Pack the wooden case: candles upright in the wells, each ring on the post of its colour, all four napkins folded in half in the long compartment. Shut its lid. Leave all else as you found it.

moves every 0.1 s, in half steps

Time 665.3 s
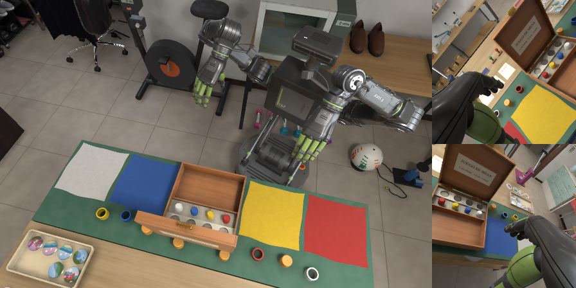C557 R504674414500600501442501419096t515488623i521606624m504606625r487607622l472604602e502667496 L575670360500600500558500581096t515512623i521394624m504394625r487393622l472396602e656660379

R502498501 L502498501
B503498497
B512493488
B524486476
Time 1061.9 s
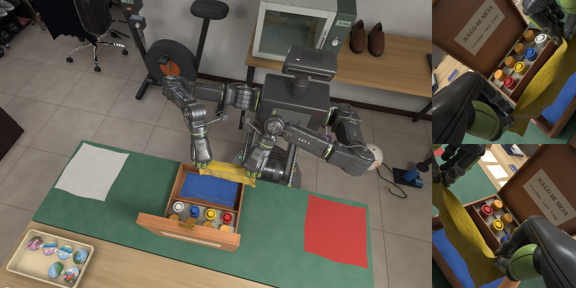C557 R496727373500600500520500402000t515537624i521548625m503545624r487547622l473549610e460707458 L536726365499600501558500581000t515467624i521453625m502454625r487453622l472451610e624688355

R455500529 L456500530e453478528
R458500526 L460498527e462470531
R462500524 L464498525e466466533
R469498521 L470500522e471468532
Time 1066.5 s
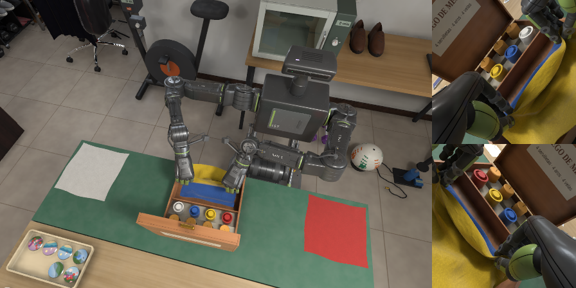C557 R479756366499600494519494402000t515537624i521549625m503545624r487547622l473549610e460717466 L520756359498600494558506581000t515467624i521453625m502454625r487453622l472451610e609703356

R497522482495500501500 L497524482495500501500e496534495
R498520485 L498522485e498530496
R498522487495500501500 L501520487496500502500e500530496
R499518490 L502518489495500501500e496520500
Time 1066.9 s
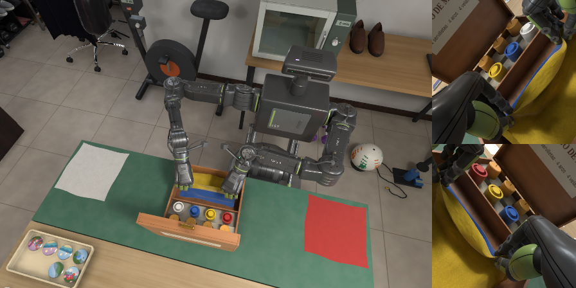C557 R478762362498600491520491402000t515537624i521549625m503545624r487547622l473549610e460717465 L519761355497600491558509581000t515467624i521453625m502454625r487453622l472451610e609710355

R500514493497502501500 L500516493e492516502
R501512494497502501500 L499512495497500501500e495514501
R500508496 L500510496e501520498
R501502498
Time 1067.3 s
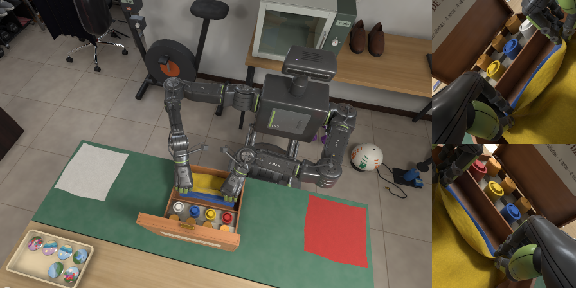C557 R477765361498599489519490402000t515537624i521549625m503545624r487547622l473549610e460717464 L518764353497599489558511581000t515467624i521453625m502454625r487453622l472451610e609714355

R503498499
hold
hold
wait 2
R502494501508500498500 L503494502508500498500
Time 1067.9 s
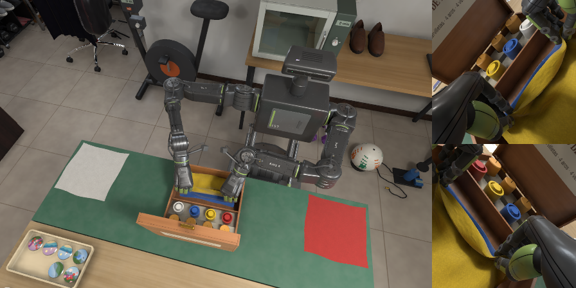C557 R478765360498599489519490402000t515537624i521549625m503545624r487547622l473549610e460717464 L518764353497599489558511581000t515467624i521453625m502454625r487453622l472451610e609714355

R501490503519502495500e501480475 L503492502519498495500
R502488501525504494500 L504490500525496494500
R502488501526504495500 L504490500526496495500
R501492503526502495500 L502490501526498495500
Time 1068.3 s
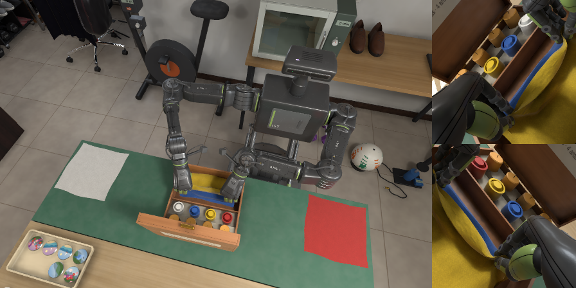C557 R478764361501600505517505402000t515537624i521549625m503545624r487547622l473549610e459712457 L519763354501600505557495582000t515467624i521453625m502454625r487453622l472451610e609715354

R501490503526502495500 L503490499527498493500
R502492501528502496500 L503492502527498493500e492492505
R501492498528502496500 L502492501527498493500e494484506
R501492498528502496500 L503492499527498493500e489488507
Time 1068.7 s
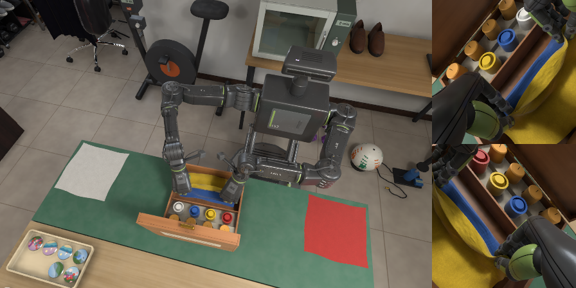C557 R478762362505597526516525404000t515538624i521549625m503545624r487547622l473549610e460708447 L519762355505596526555476580000t515467624i521453625m502453625r487453622l472451610e607714355

R500492500529502494500 L503492499527498493500e483492508
R500494500529502494500m502493496 L503494499527498493500e485494510
R501494498529502494500 L501492498529498492500
R503494499531502495500 L504494498530498493500
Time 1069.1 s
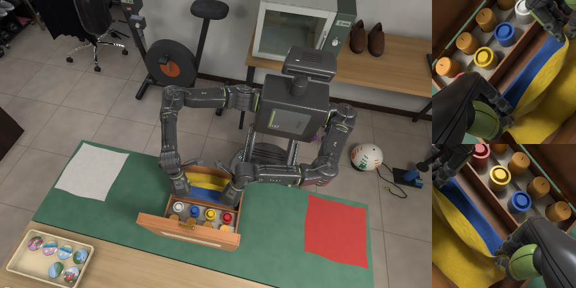C557 R477761362510588546516544412000t515538624i521549625m504545625r487547622l473549610e462704437 L519760355510588546551456574000t515467624i521453625m502453625r487453622l472451610e604713357

R501494498528502496500 L503496499527498493500e475502515
R502494501518502497500 L503496499518500494500
R502496501507500500500 L502496501505500499500
R501498503 L503498502
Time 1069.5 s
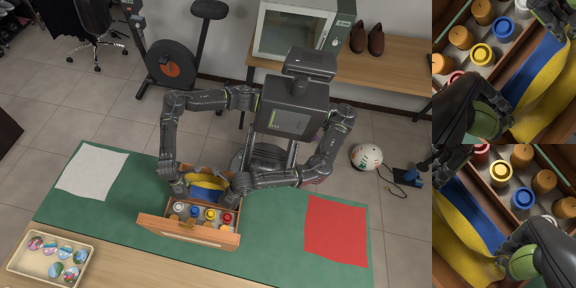C557 R478760362513581558516556419000t515538624i521549625m504545625r487547622l473549610e464702429 L519760355513581558549444567000t515467624i521453625m502453625r487453622l472451610e601713359

hold
hold
hold
Rt503529486i498482491m501494496r500502500l499501500 Lt504468486i498516492m502507496r500499500l500499500
Rt502515494i499495497m500504499r500507500l499505500 Lt502482494i500503498m502498499r500492500l499494500
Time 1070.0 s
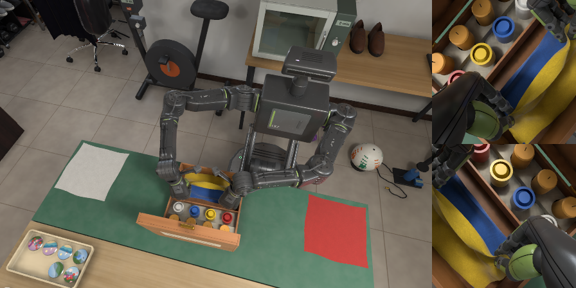C557 R477760362512581558516556419000t516538624i521550626m504546625r487548622l472550609e464702429 L519760355512581557549445567000t515467624i521452625m502453625r487452622l472450610e601713359

Rt500498499i500510500m500513500r499518502l499513501 Lt501498499i500489501m501489500r499486500l499488500
Rt499490501i500514501m500518502r500512500l500515500 Lt500504500i500485501m501484500r500489500l500487500
Rt500487501i500515500m501515500r501507499l500510500 Lt500507501i499483501m501486500r501492500
Rt500491501i500508499m500508500r501504498l501506499 Li500491499r501494500l500493500
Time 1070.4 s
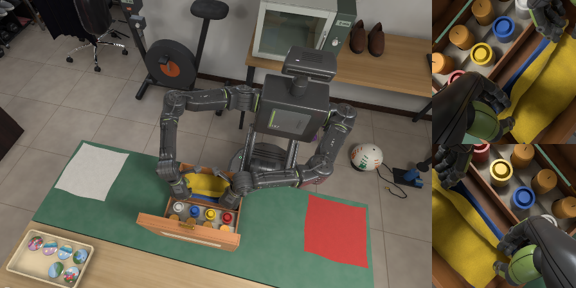C557 R477760363512581558516556419020t515530624i521565626m504564625r488561622l472564610e464702429 L519760355513581557549445567019t515469624i521435626m504436625r487439622l472437610e601713359

Rt500497500i500501499m500502500 Li500498499m501498500l501496500
Rr500503500
Rt500501500l500501500 Lm500501500
R503496502
L502496501t500499500
hold
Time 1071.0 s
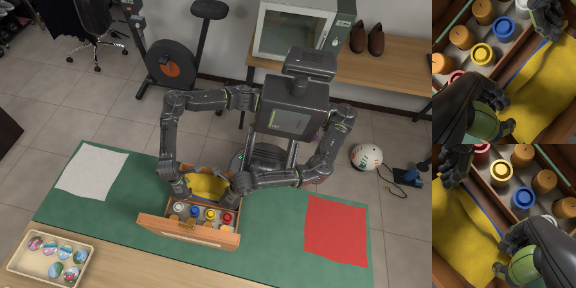C557 R477760363512581558516556419020t515529624i521564625m504565626r488565621l472566609e464702429 L519759355512581557549445567020t515471624i521436625m504436625r488435622l473434610e601713359

R503494499 L502494501
R502492497 L503492499
R501488494497500501500 L502488497
R500486493 L501486494497500501500
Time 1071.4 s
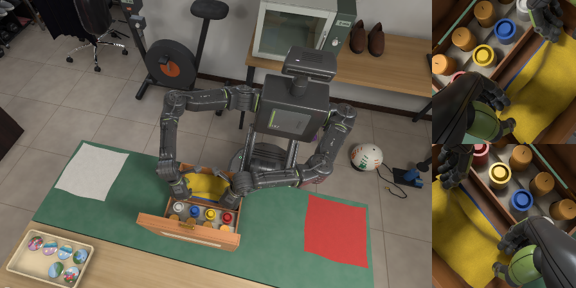C557 R477759361512581557516555418020t515529624i521564625m504565626r488565621l472566609e465702429 L519758354512581557549445567020t515470624i521436625m504436625r488435622l473434610e601713359

R500484493497500501500e504490498 L500484493
R500484493496500500500 L500484493496500502500
R500484493495500501500 L500484493496500502500
R500484493495498501500 L501484491495502501500
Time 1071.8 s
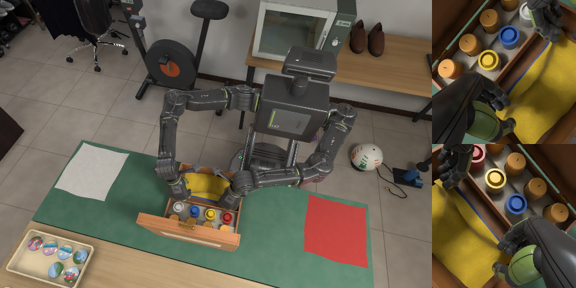C557 R477756359512583555516553416020t515529624i521564625m504565626r488565621l472566609e465700429 L518755352512583555550447569020t515470624i521436625m504436625r488435622l473434610e600711360

R500482493496498500500 L502484492495502501500
R501482494496498500500 L501484494493502503500
R503480495495498501500 L502482497
R502480497495498501500 L504480498496502502500
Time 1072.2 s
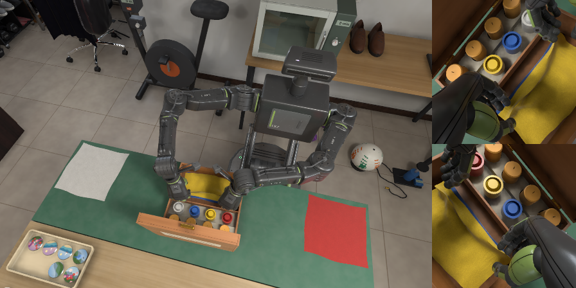C557 R477753358511585552517550415020t515529624i521564625m504565626r488565621l472566609e465699429 L518752350511585552551451570020t515470624i521436625m504436625r488435622l473434610e601709360

R500478500493500500500 L504478498493502503500
R500476500493500500500 L503476499493500503500
R500474500495498501500 L503474499495500501500
R500474500495498501500 L505474499495502501500e502476504
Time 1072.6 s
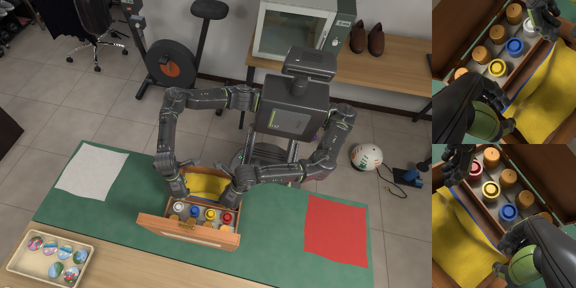C557 R476748357510587548518546413020t515529624i521564625m504565626r488565621l472566609e465699430 L518747349510587548553455572020t515470624i521436625m504436625r488435622l473434610e601706360

R499478502 L504478500495502501500e502476504
R501488503497500501500
hold
hold
hold
